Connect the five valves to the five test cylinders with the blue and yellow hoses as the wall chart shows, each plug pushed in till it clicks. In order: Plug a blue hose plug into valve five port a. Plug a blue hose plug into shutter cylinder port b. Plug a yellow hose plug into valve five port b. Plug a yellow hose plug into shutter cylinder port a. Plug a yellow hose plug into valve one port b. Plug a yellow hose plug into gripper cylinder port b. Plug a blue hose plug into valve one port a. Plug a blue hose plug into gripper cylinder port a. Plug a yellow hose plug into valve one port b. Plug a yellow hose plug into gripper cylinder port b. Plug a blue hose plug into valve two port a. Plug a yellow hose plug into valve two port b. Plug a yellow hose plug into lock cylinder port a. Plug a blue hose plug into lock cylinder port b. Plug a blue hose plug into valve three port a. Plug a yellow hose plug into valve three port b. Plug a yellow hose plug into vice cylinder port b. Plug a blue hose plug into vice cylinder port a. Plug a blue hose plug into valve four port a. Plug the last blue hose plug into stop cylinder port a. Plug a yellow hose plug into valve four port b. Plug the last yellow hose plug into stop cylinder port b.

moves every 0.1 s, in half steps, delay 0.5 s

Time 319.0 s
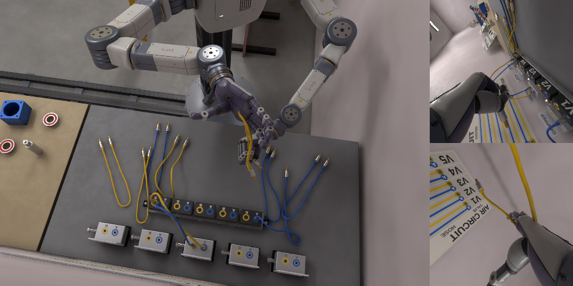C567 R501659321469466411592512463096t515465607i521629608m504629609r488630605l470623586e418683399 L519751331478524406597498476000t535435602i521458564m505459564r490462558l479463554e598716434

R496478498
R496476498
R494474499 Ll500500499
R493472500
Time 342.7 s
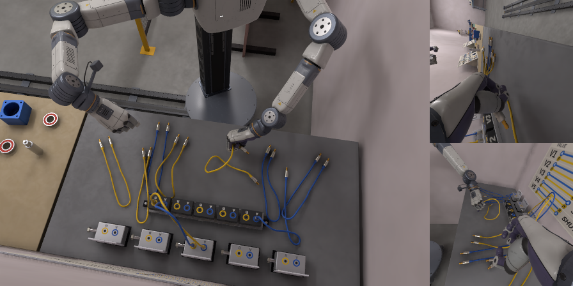C567 R426733368524594525579496439011t517529607i518565608m506543574r490540566l478539560e374706446 L510788356479577439594500467000t535435602i521458564m506460564r490462558l478462555e584703429

Lt499500500i499500500m500500501
Lt499502503i500503505
Lt499516513i499507525m500503511r500503507l500501501
Lt493538523i501486553m500487543r500500531l501505514
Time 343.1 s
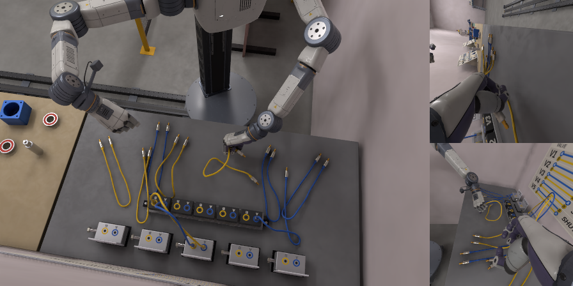C567 R426733368524594525579496439011t517529607i518565608m506543574r490540566l478539560e374705446 L507789354479577439594500467000t535435602i521458564m506460564r490462558l478462555e580707428

Lt486562519i502447557m499452556r497469559l499492542
Lt487551509i502432534m499441541r497434553l495455551
Lt488538498m499455516r498438527l492434531
Lt492519496i497482496m500468502l495442502
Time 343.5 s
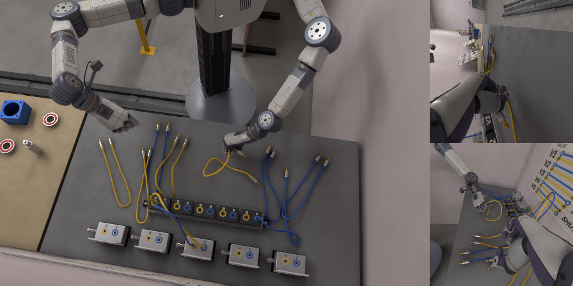C567 R426733368524594525579496439011t517529607i518565608m506543574r490540566l478539560e374705446 L507789354479576439594500467000t535436604i521460566m505461566r490462559l478462555e581707428

Li497493498m501479499r500486498l499473492
Li496497499m501481498r500492499l500490494
Lm502487498l500497498
Li496502500l499500500
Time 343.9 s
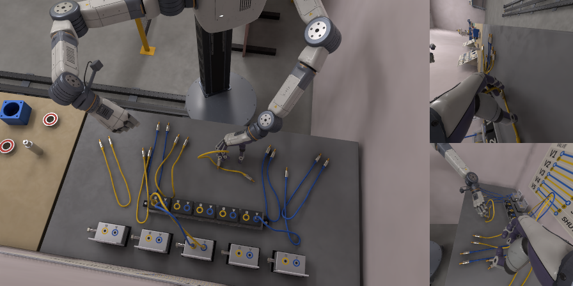C567 R426733368524594525579496439011t517529607i518565608m506543574r490540566l478539560e374705446 L507789354479576439594500467073t522498626i523404626m504416625r487418624l476438608e581707428

Ll500502502
Li497504501m503497499
Li497506502m503499499l501501501
Lm503500499l501500500
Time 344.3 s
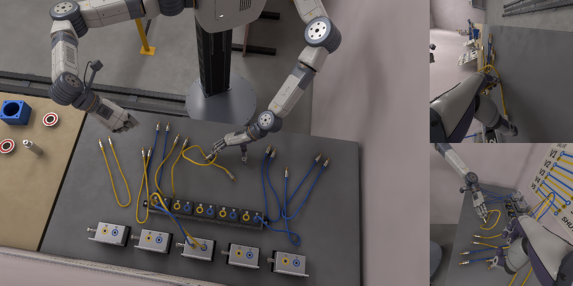C567 R426733368524594525579496439011t517529607i518565608m506543574r490540566l478539560e374705446 L507789354479576439594500467096t515512623i522390622m503390625r487394622l472396602e581707428

Li496506502m503501500
Li496508502m504501500
Li497508502m504501500
Li497508502m504500500
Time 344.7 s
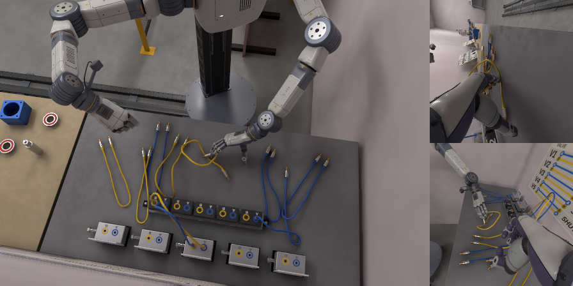C567 R426733368524594525579496439011t517529607i518565608m506543574r490540566l478539560e374705446 L507789354479576439594500467096t515512623i522391622m503388624r488393622l471396603e581707428

Li497507502m504500500
hold
Li497504501m504500500
Li497502500
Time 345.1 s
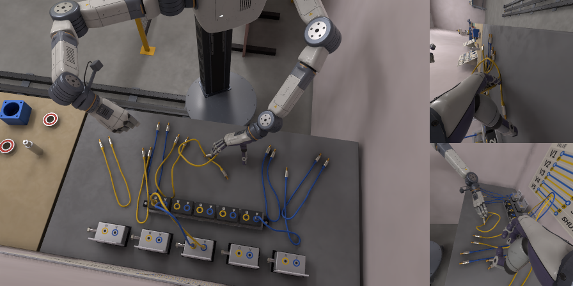C567 R426733368524594525579496439011t517529607i518565608m506543574r490540566l478539560e374705446 L507789354479576439594500467096t515512623i521397625m503392625r488393622l472396602e581707428

Li497500500
Lm504499500l500499500
Li497498499
Li497496498
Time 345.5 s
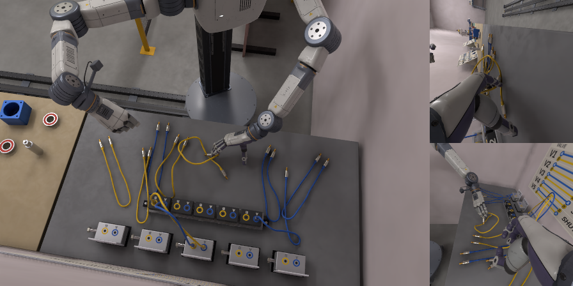C567 R426733368524594525579496439011t517529607i518565608m506543574r490540566l478539560e374705446 L507789354479576439594500467096t515512623i521404627m504393625r488393622l472396602e581707428

Li497494498m504500500l499499499
Li497496499m504501500
Li497498499l499498499
Lm504503500
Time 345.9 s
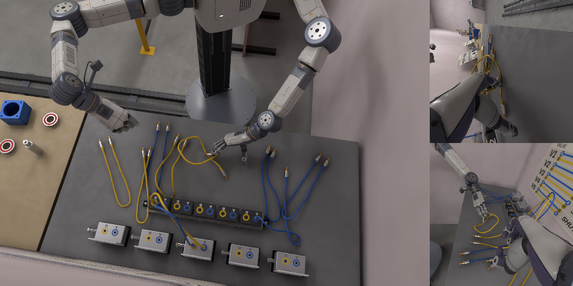C567 R426733368524594525579496439011t517529607i518565608m506543574r490540566l478539560e374705446 L507789354479576439594500467096t515512623i521404627m504393625r488393622l472396602e581707428

Lm504504501l500498499
hold
Lm504504501
Li500494499m500502500
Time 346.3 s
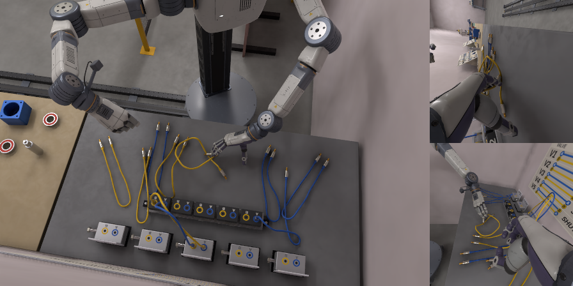C567 R426733368524594525579496439011t517529607i518565608m506543574r490540566l478539560e374705446 L507789354479576439594500467096t515512623i521401626m504391625r488393622l472398603e581707428

Lt512494502i502487496m500498500r500499500
Lt544461498i504474488m501484497r498490497l498498499
Lt556429481i506462475m502469489r495481492l492495496
Lt536414463i507467474m502461478r492469480l486488490
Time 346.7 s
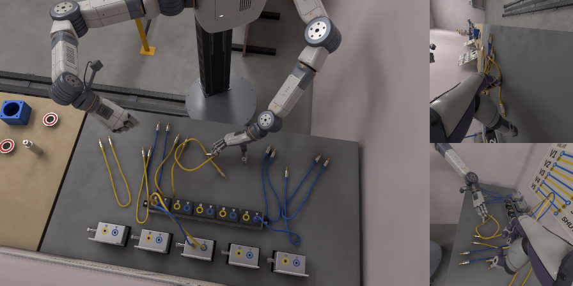C567 R426733368524594525579496439011t517529607i518565608m506543574r490540566l478539560e374705446 L507789354479576439594500467096t515512623i521402626m504392625r488393622l472395602e581707428

Lt521437466i507482483m502471478r492473479l485484483
Lt501469479i506493491r495484486l487488486
Lt494488493i504496495m500495493r497492490
Lt494493498
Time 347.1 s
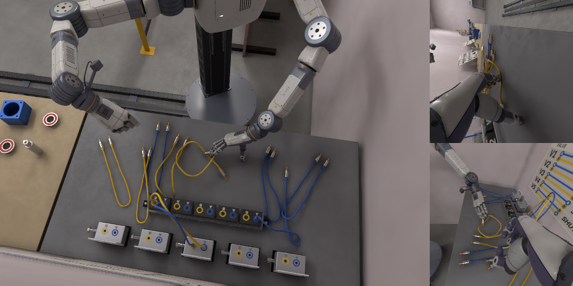C567 R426733368524594525579496439011t517529607i518565608m506543574r490540566l478539560e374705446 L507789354479576439594500467096t544493625i524382618m504380623r487386620l471394602e581707428

Lt497495497l498497496
Lr500497496
Ll499497496
Ll499497496
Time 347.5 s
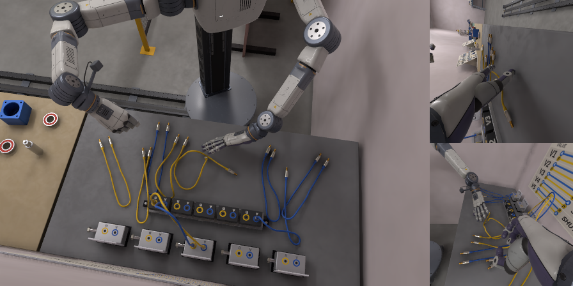C567 R426733368524594525579496439011t517529607i518565608m506543574r490540566l478539560e374705446 L507789354479577439594500467053t573418590i533356596m506345600r478355598l454381589e580707428

hold
R501500502
hold
hold
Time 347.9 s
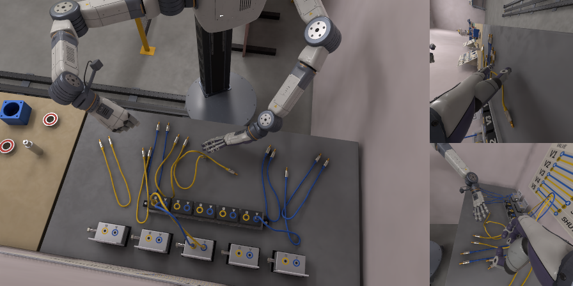C567 R426733368524594525579496439011t517529607i518565608m506543574r490540566l478539560e374705446 L507789354479576439594500467049t569412587i534354593m505343598r477354596l451379586e581707428

hold
hold
hold
hold
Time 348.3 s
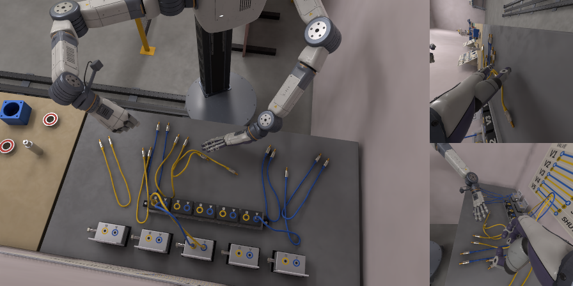C567 R426733368524594525579496439011t517529607i518565608m506543574r490540566l478539560e374705446 L507789354479576439594500467049t569412586i534354593m505343598r477353595l451376582e581707428

hold
hold
hold
hold
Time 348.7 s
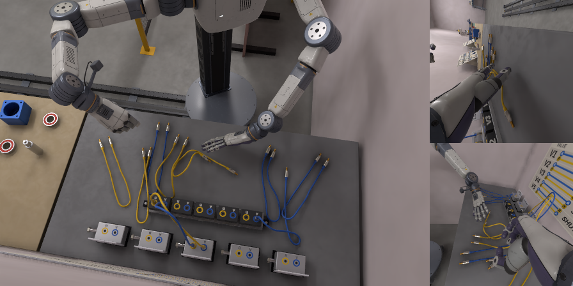C567 R426733368524594525579496439011t517529607i518565608m506543574r490540566l478539560e374705446 L507789354479576439594500467049t569412586i534354593m505343598r477353595l451376582e581707428

hold
hold
hold
L502482503
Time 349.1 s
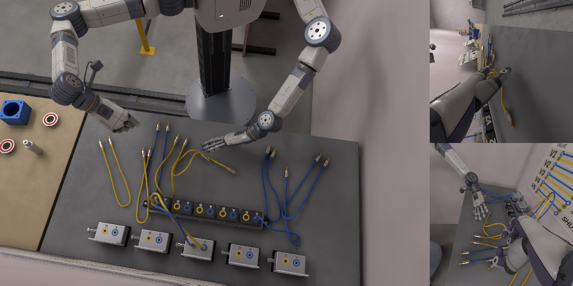C567 R426733368524594525579496439011t517529607i518565608m506543574r490540566l478539560e374705446 L507789354479576439594500467049t569412586i534354593m505343598r477353595l451376582e581707428

L504460507e517472504
L502436508498502501500e524458509
L497422511494504501500
L494412513483508499500
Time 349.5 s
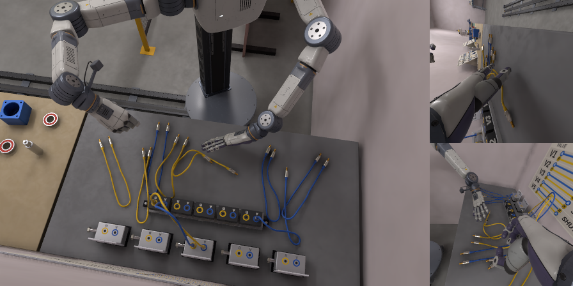C567 R426733368524594525579496439011t517529607i518565608m506543574r490540566l478539560e374705446 L507789354479576439594500467049t569412586i534354593m505343598r477353595l451376582e581707428

L490412513474514500500
L488416512467518499500
L488426507467518499500
L487432506467516499500
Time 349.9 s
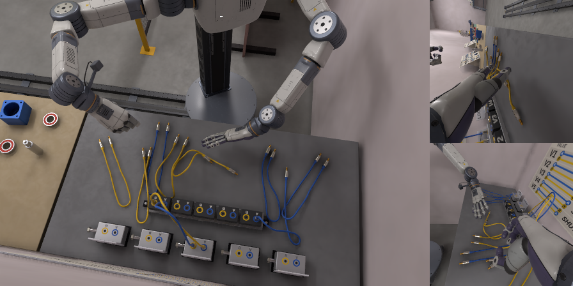C567 R426733368524594525579496439011t517529607i518565608m506543574r490540566l478539560e374706446 L508780355478576438594500466049t569412586i534354593m505343598r477353595l451376582e583702429

L485438507467516499500
L485440507465518500500
L484442505465518500500
L485442502465516500500
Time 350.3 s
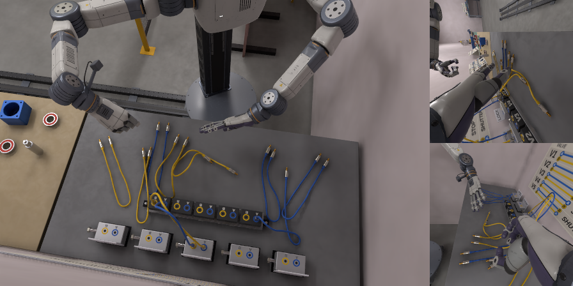C567 R426733368524594525579496439011t517529607i518565608m506543574r490540566l478539560e374706446 L505762358472563428590492458049t569412586i534354593m505343597r477353595l451376582e590692432

L482442504467518499500
L480442503467518499500
L479442504467518499500
L478438502465516500500
